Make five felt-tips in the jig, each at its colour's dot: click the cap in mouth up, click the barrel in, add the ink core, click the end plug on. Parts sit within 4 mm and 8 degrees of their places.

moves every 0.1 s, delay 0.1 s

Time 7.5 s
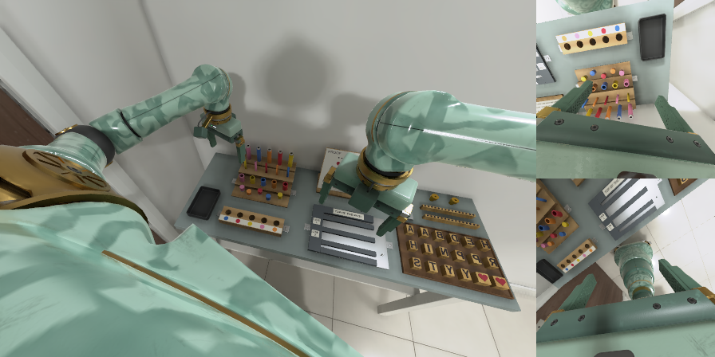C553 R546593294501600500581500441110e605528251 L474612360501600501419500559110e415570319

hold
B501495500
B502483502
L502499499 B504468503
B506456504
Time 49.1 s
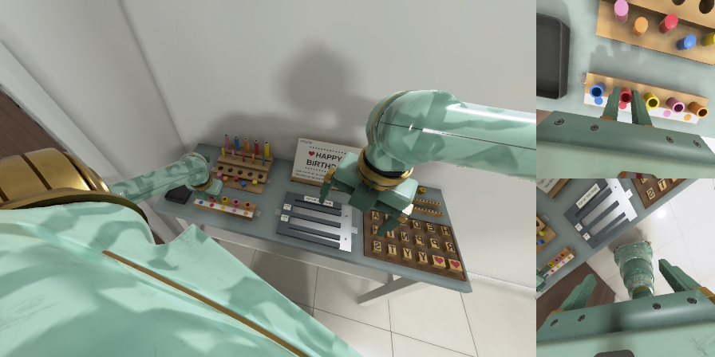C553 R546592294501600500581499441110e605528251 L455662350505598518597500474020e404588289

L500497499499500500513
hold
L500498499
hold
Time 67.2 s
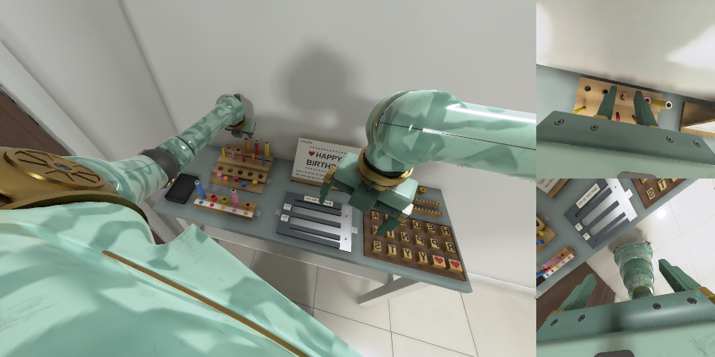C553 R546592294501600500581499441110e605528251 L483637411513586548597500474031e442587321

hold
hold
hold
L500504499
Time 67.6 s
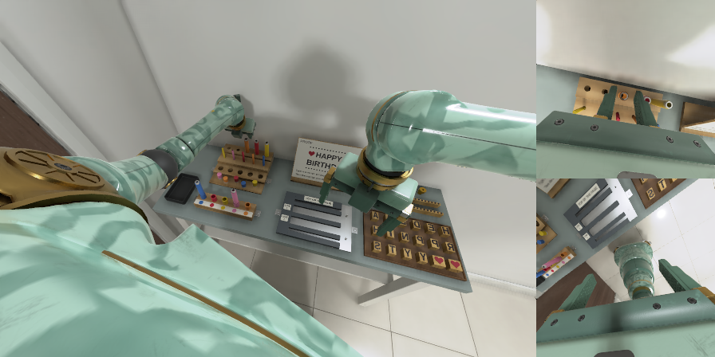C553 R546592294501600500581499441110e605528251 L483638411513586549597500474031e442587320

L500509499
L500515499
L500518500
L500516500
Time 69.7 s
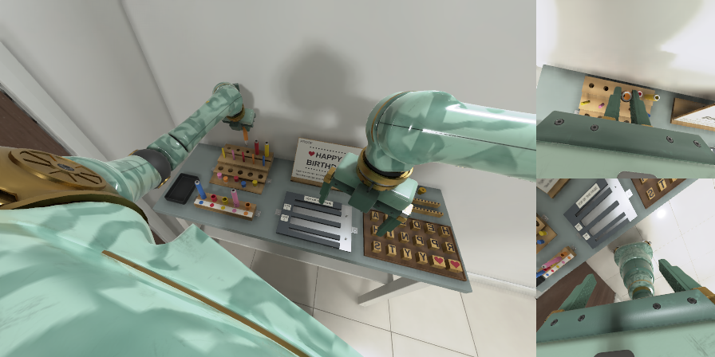C553 R546593294501600500581499441110e605528251 L483625407513586549597500474017e438587320

L503499451
L503504448e477512475
L504507447e480512474
L504508446e482511473
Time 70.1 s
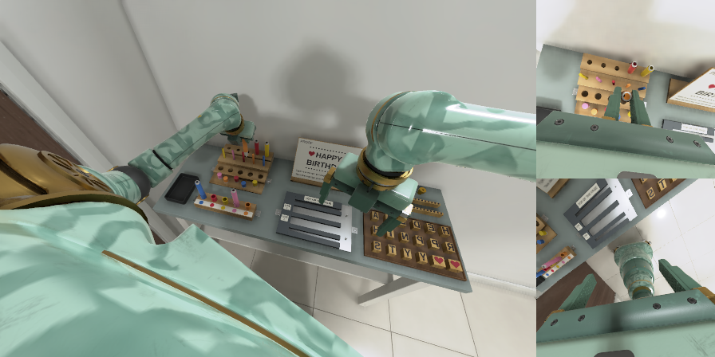C553 R546593294501600500581499441110e605528251 L484624386513586549597500474017e427591311

L504507447
L504507447
L504507446
L503507448e491510472
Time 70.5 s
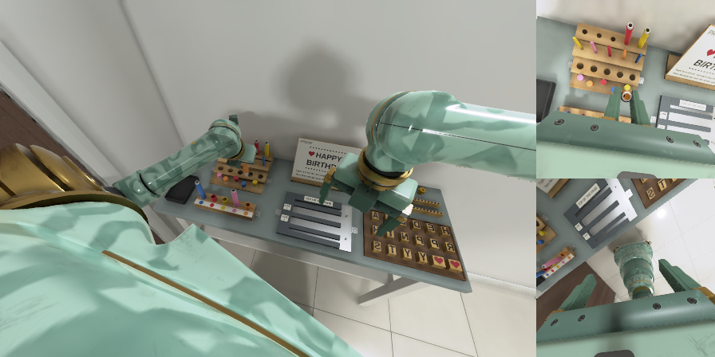C553 R546593294501600500581500441110e605528251 L486627363513586549597500474017e419595300

L503508452
L503510459
L502514473
L501517487
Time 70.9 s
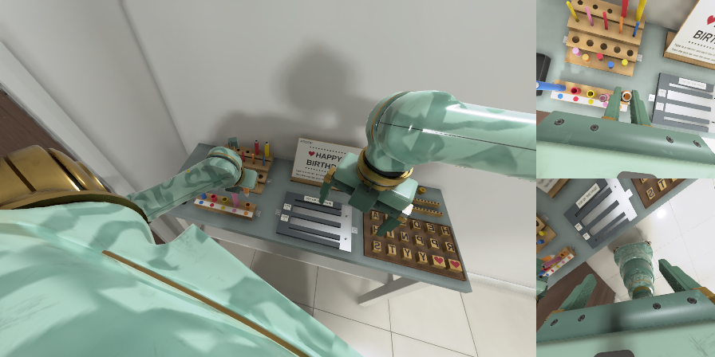C553 R546593294501600500581500441110e605528251 L487631344513586549597500474017e416598289

L500513495500500500500
L500505499
hold
hold
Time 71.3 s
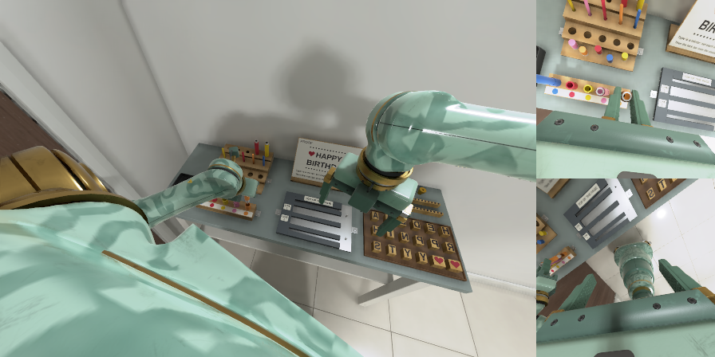C553 R546593294501600500581499441110e605528251 L487635342513586549597500474017e415599285

hold
L500505499
L500510499
L500514500
L499516500
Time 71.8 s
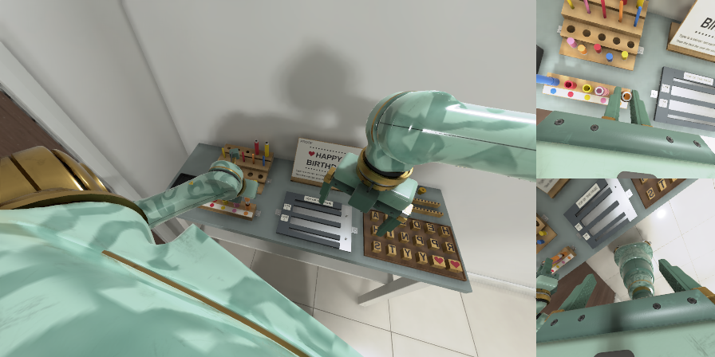C553 R546593294501600500581499441110e605528251 L487638342513586549597500474017e415599285

L500516500e501503495
L500516499
L500516500
L500516500
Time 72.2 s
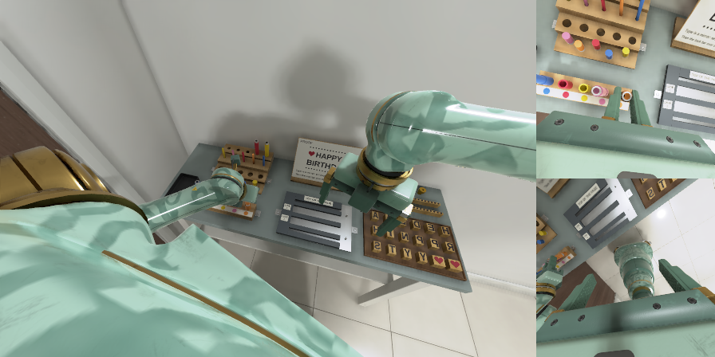C553 R546592294501600500581500441110e605528252 L487644342513586550597500474017e415599284

L500511500
hold
hold
L500505500498500500510
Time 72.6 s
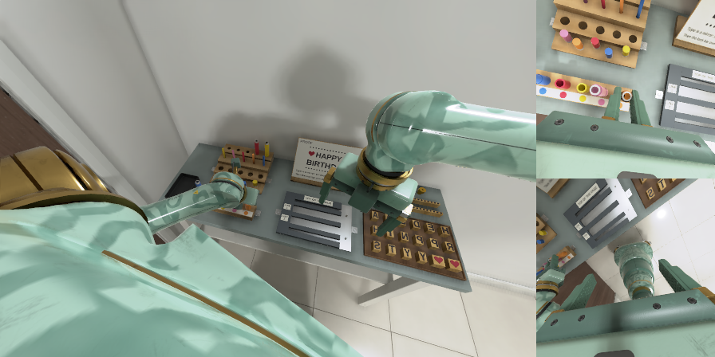C553 R546592294501600500581500441110e605528252 L487646343513585550597500474017e415599284

L500501500498500500514
L500496502
L500495500
L500491499
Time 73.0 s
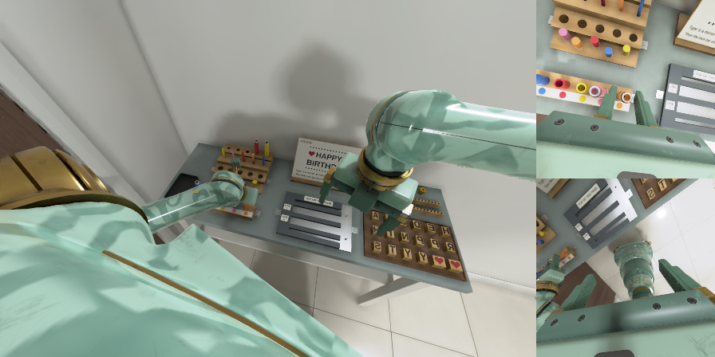C553 R546592294501600500581499441110e605528251 L487646342513586549597500474031e415599283

L500484500
L500475502
L500470505e504500506
L502478516
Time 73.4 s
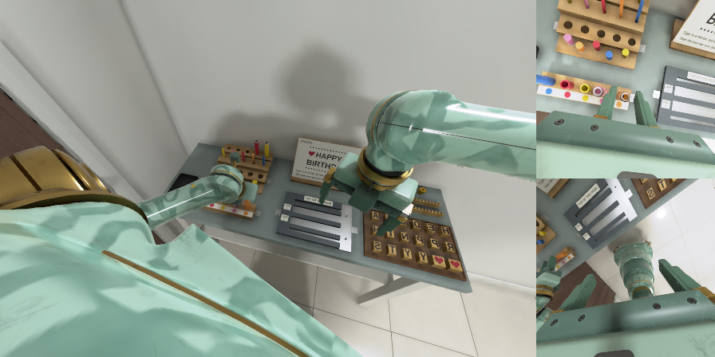C553 R546592294501600500581499441110e605528251 L487639342513586549597500474031e415598285

L503488529
L504496541
L505500549
L505500553e519497527
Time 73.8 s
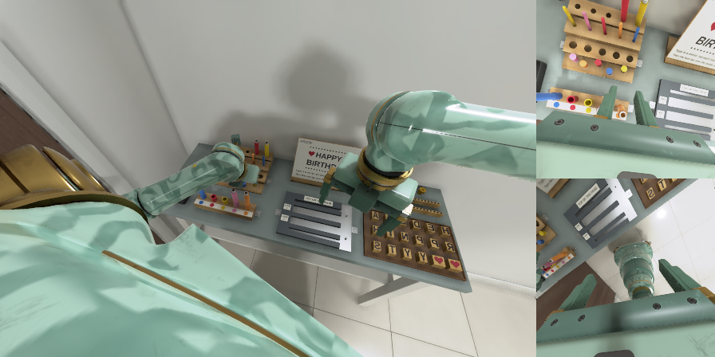C553 R546592294501600500581499441110e605528251 L489633354513586549597500474031e419598293

L504500553e522496525
L505500552e523494526
L505500552e524493527
L505500553e527492527
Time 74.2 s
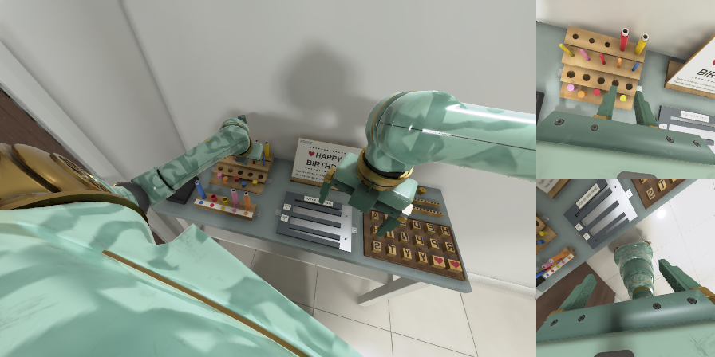C553 R546593294501600500581499441110e605528251 L491633377513587548597500474031e428596305

L505500553
L504500548
L504502540
L502507529
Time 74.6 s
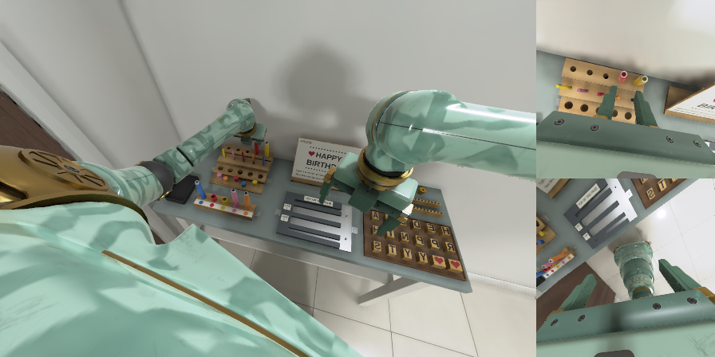C553 R546592294501600500581499441110e605528251 L493634402514587548597499474031e443589319

L501512517
L501510506
L500504501
hold
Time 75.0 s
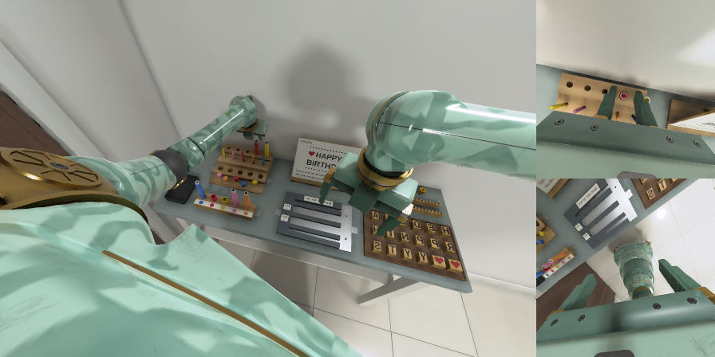C553 R546592294501600500581499441110e605528251 L494637408514587548597499474031e447588321

hold
hold
L500505499
L500510499
L500515499
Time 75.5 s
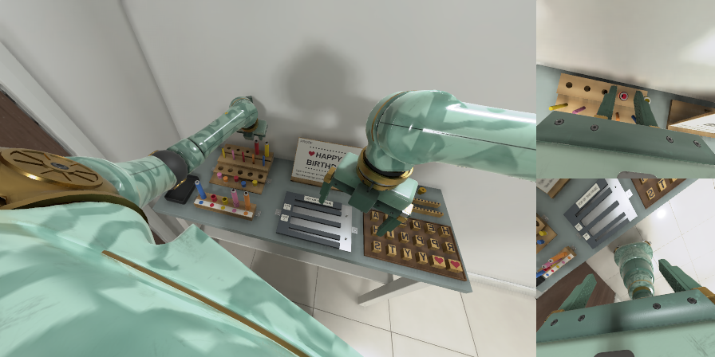C553 R546592294501600500581499441110e605528251 L494639408514586548597499474031e447589321

L500518500
L499517500
L500512499
L500505499
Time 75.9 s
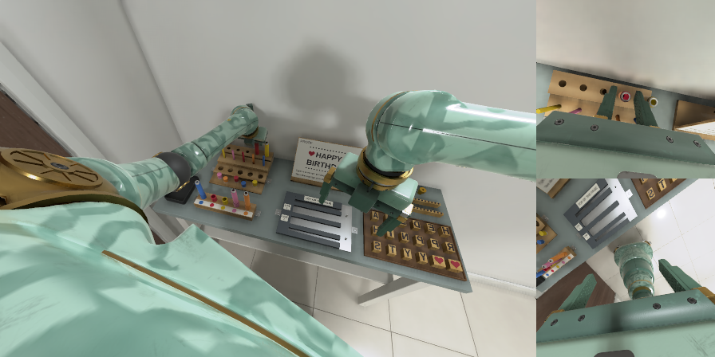C553 R546592294501600500581499441110e605528251 L494646408514586548597499474031e449589320

hold
hold
L500500500500500500469
hold
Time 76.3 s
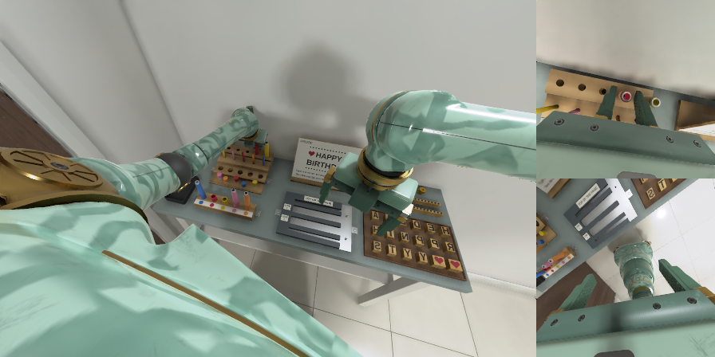C553 R546592294501600500581499441110e605528251 L494647408514586548597499474028e449589320

hold
hold
L500496499
L500489499
L499477500
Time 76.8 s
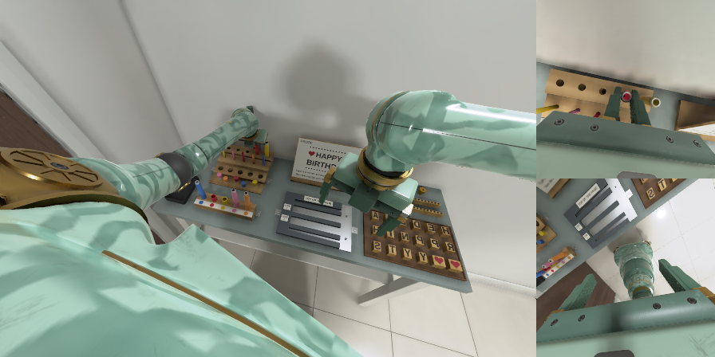C553 R546592294501600500581499441110e605528251 L494647408514586548597499474017e449589320

L499464500
L498456497e490495502
L495457492
L489467482
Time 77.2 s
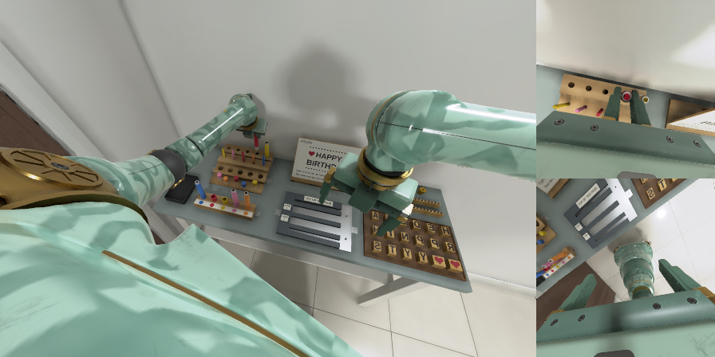C553 R546592294501600500581499441110e605528251 L493630407514586549597499474017e444587321

L481482471
L474495462
L471503457e456505473
L471506456e457502470
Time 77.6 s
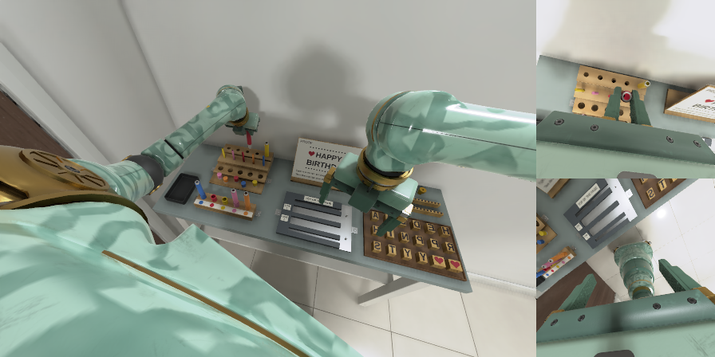C553 R546593294501600500581500441110e605528251 L486623396513586549597500474017e431588316

L470507456e457497469
L470507455e457492468
L470506456e461491466
L470506456e465490463
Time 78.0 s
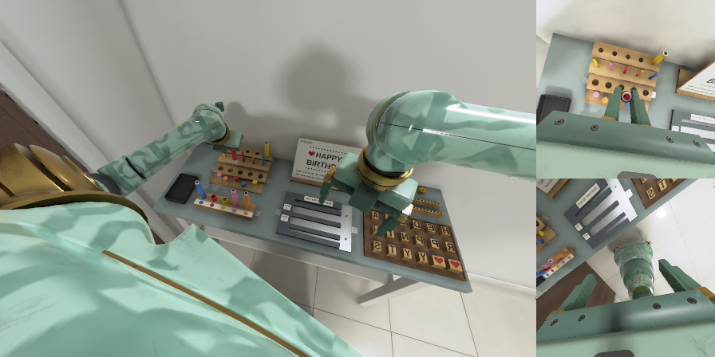C553 R546593294501600500581500441110e605528251 L473626377514586549597500474017e412587302

L471507455e468491459
L472507457e474493456
L475508463
L481512472
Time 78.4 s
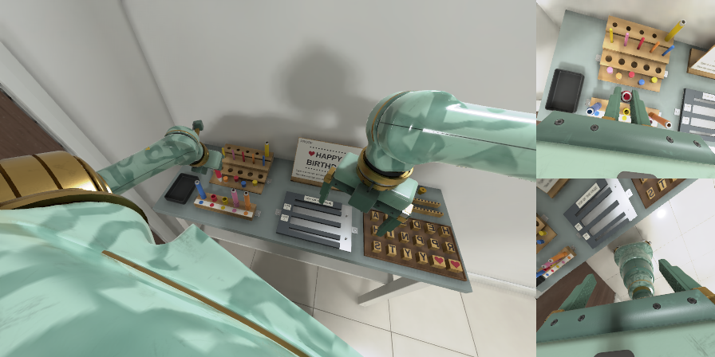C553 R546592294501600500581500441110e605528251 L459629357514586549596500474017e396583280

L489517484
L495515493
L498508498
hold
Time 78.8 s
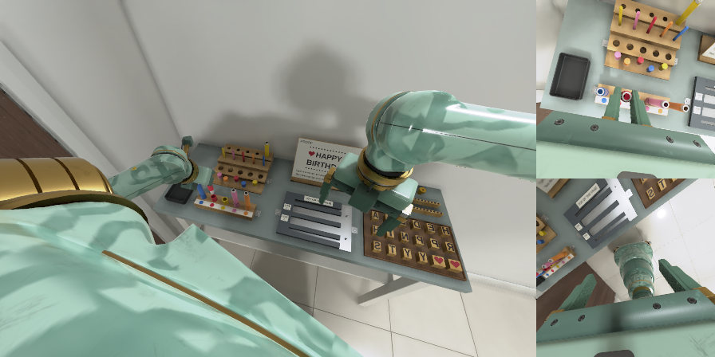C553 R546593294501600500581500441110e605528251 L455634351513586549597500474017e395583274

hold
hold
L500500500
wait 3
L500505499
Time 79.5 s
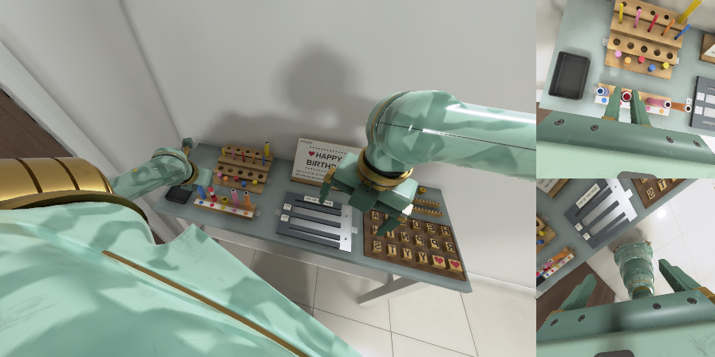C553 R546592294501600500581499441110e605528251 L455635351513586549597500474017e395584274

L500511500
L500514500e505508495
L500515500
L500516500
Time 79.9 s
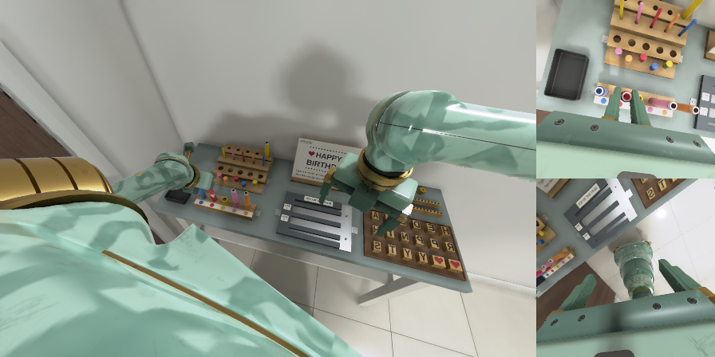C553 R546592294501600500581499441110e605528251 L455641351513586549597500474017e397586272

L500517500
L500517500
L500518500
hold
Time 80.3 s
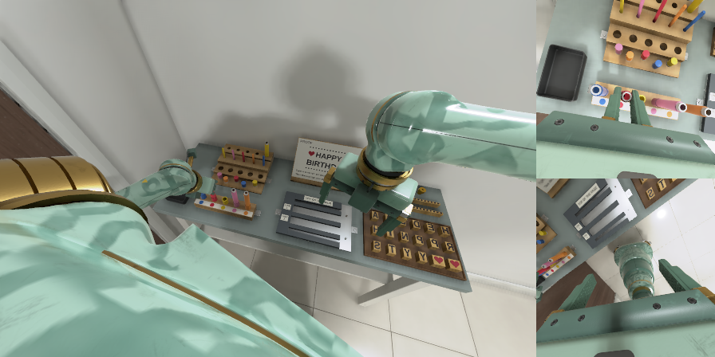C553 R546592294501600500581500441110e605528252 L455646351513586550597500474017e398588272

L500509500
hold
hold
L500504500499500500510
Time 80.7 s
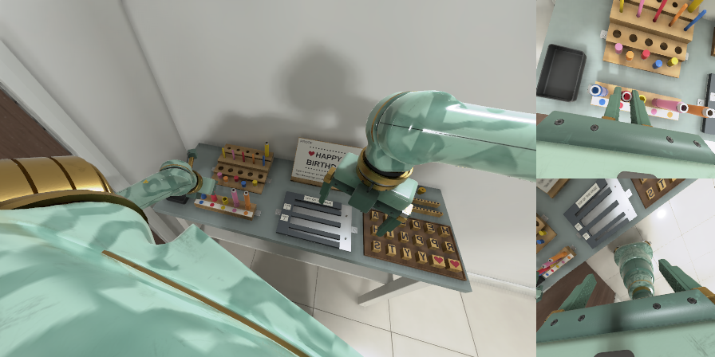C553 R546592294501600500581500441110e605528252 L455646351513586550597501474017e398588272

L500501500499500500514
L500496502
L500495500
L500491499e499499498
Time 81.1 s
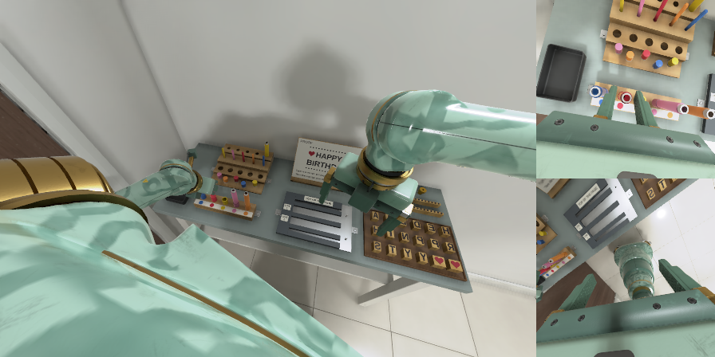C553 R546592294501600500581499441110e605528251 L455645351513586549597500474031e398587272

L500483500
L501474501
L504470504
L513478514
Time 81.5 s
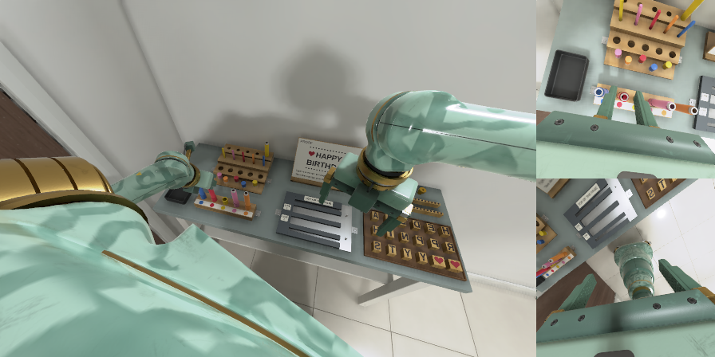C553 R546592294501600500581499441110e605528251 L455635352513586549597500474031e396584275

L522489525e515508532
L530497534e525514538
L536499539e532515542
L538500540e538514541
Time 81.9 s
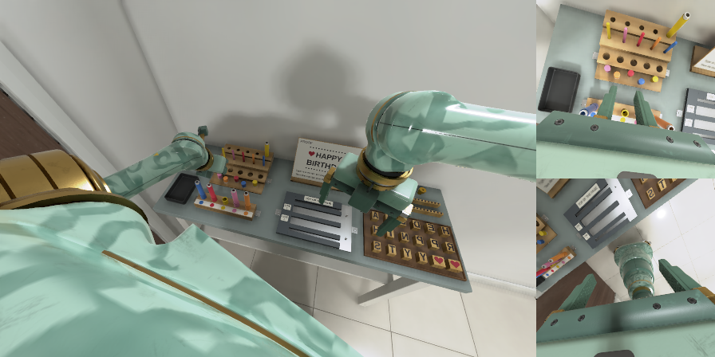C553 R546592294501600500581499441110e605528251 L468633365513586549597500474031e406589291

L538500540e542514536
L539500541e546512533
L538500541e548509531
L538500540
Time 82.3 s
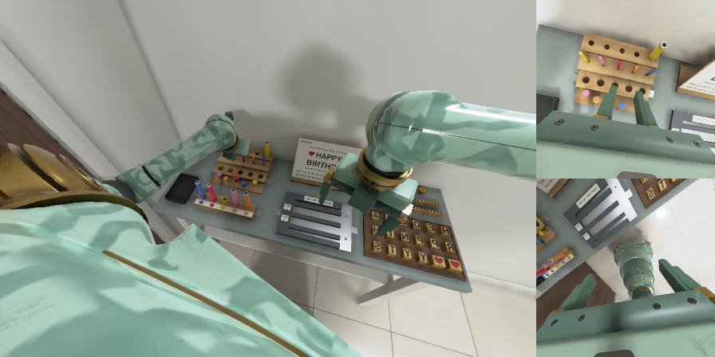C553 R546593294501600500581499441110e605528251 L482633381513587548597500474031e421593303

L538500540
L536500538
L534501536
L527506527
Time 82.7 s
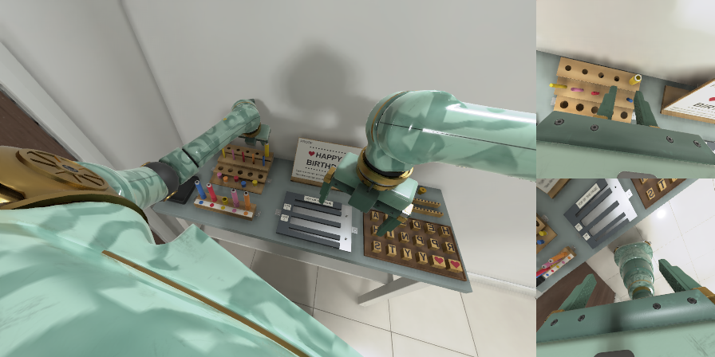C553 R546592294501600500581499441110e605528251 L498633398513587548597500474031e442592316

L517511517
L508510508
L502506502
hold
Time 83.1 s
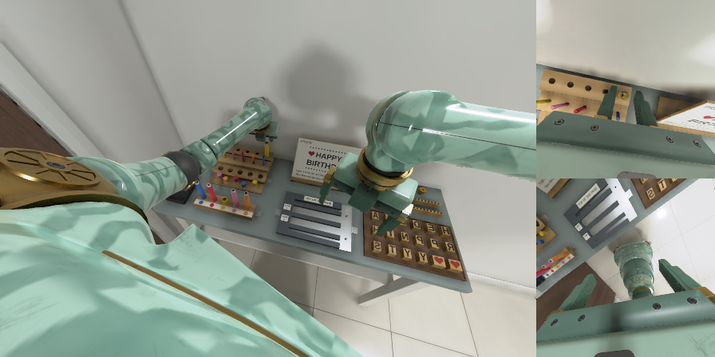C553 R546592294501600500581499441110e605528251 L504637405513587548597500474031e454589321

L500501499
hold
hold
L500504499
L500510499
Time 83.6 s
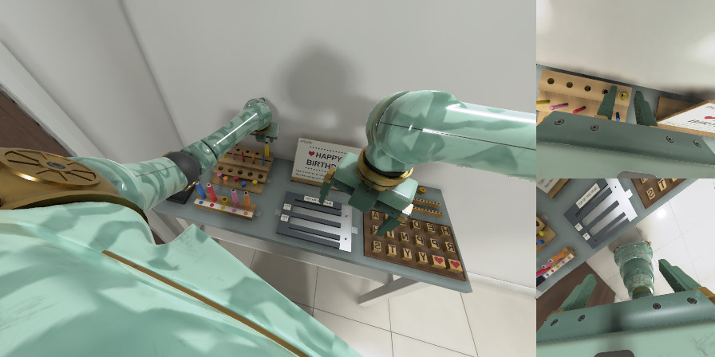C553 R546592294501600500581499441110e605528251 L504638405513586548597500474031e454589321

L500516499
L500518500
L500516500
L500511499
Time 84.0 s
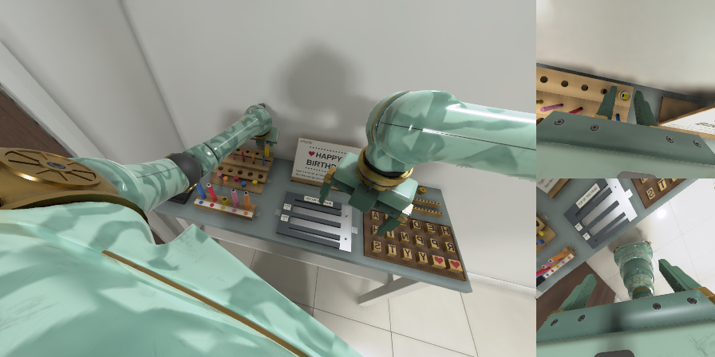C553 R546592294501600500581499441110e605528251 L505645405513587548597500474031e455590320

L500506499
hold
hold
L499499500500500500469
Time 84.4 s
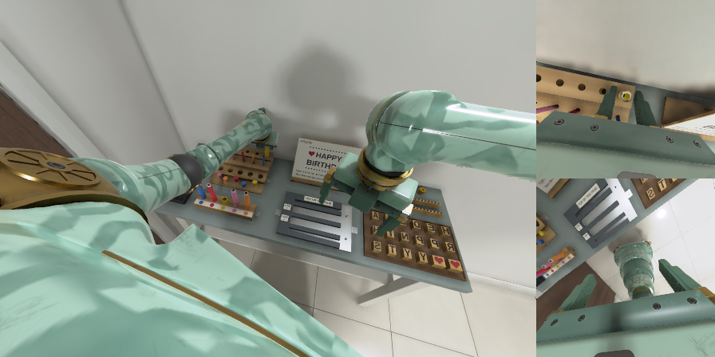C553 R546592294501600500581499441110e605528251 L505647405513586548597500474031e456590320

hold
hold
hold
L500498499
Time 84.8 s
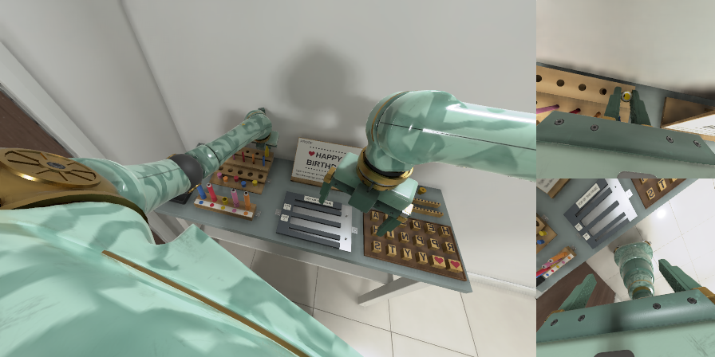C553 R546592294501600500581499441110e605528251 L504647405513586548597500474017e456590320

L500493500
L500484500
L500470500e496499501
L500459498
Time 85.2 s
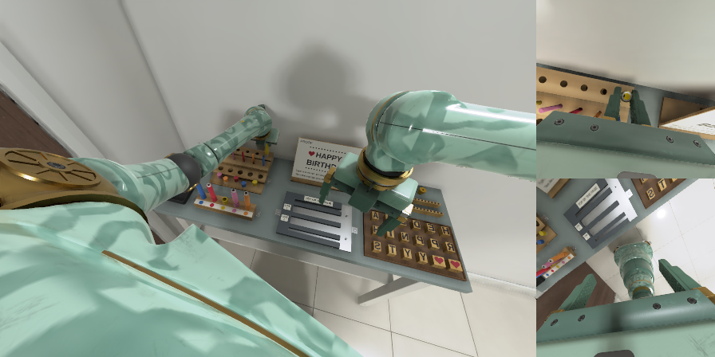C553 R546592294501600500581499441110e605528251 L504642405513586548597500474017e455590320

L497456494
L492460489
L484474477
L477490466
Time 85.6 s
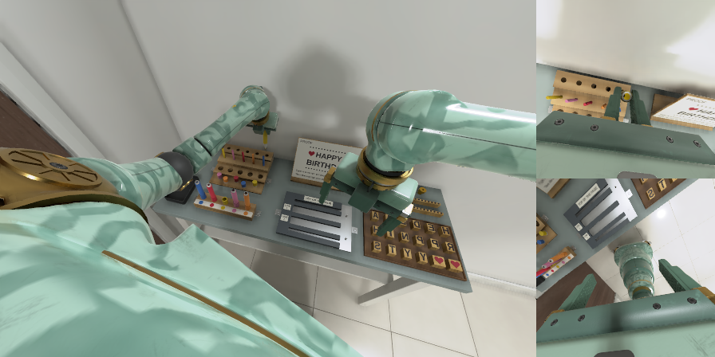C553 R546592294501600500581500441110e605528251 L501624400513586549597500474017e446590319

L473500459e461512475
L470505456e459511471
L470507455e458507471
L470507455e457502470
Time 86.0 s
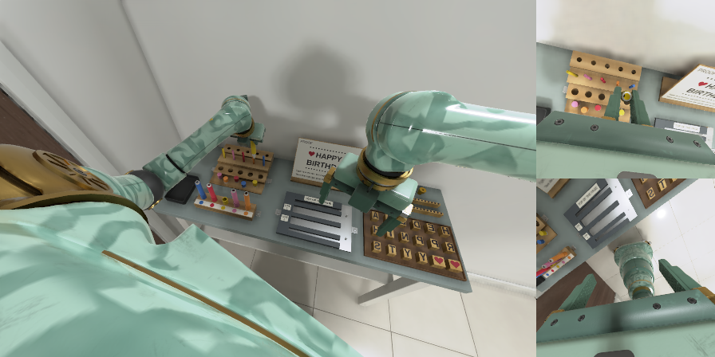C553 R546593294501600500581500441110e605528251 L490624384514586549597500474017e434594311

L470507455e459498468
L471507456e461495467
L470507455e461492464
L471507456e465491462
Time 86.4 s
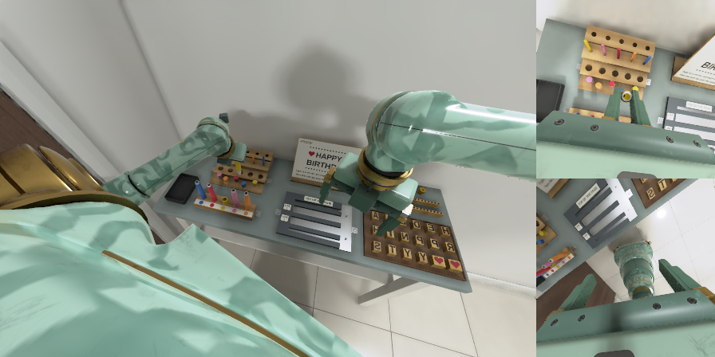C553 R546593294501600500581500441110e605528251 L477627365514586549597500474017e415593297

L473508460e470490462
L477510466e477492465
L485515478e487497474
L493518489
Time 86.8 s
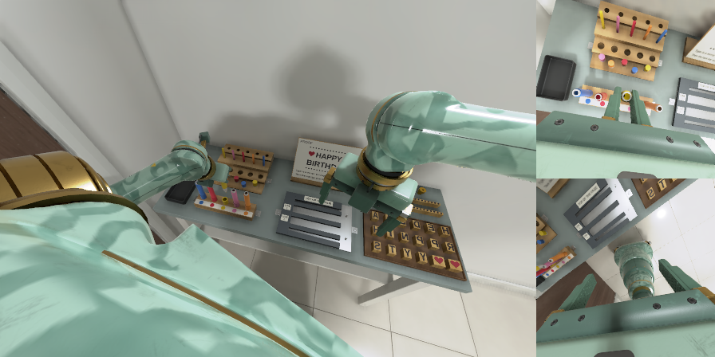C553 R546593294501600500581500441110e605528251 L467631349513586549597500474017e402589281

L498513496
hold
hold
hold
hold
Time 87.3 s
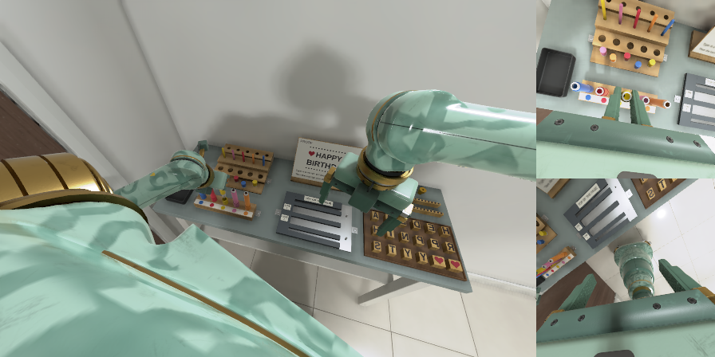C553 R546592294501600500581499441110e605528251 L466635348513586549597500474017e401590277

L499505499
L499511499
L499514500
L500515500
